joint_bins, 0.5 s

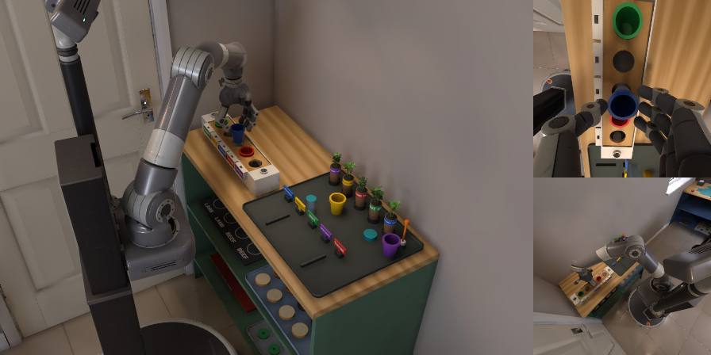R joints -34 32 21 88 -34 72 29, 458 451 152, 3 1 -100, 99 16 3, 52, tips 0 -37 176, 30 33 178, 0 38 178, -30 33 177. Torso joints 741. Base. Camera -47 -1231 1309, 27 73 -62, 94 -35 0

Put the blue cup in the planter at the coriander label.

130 141 131 137 125 106 143 61 128 128 128 128 128 128 128 128 128 128 128 128 129 128 128 128
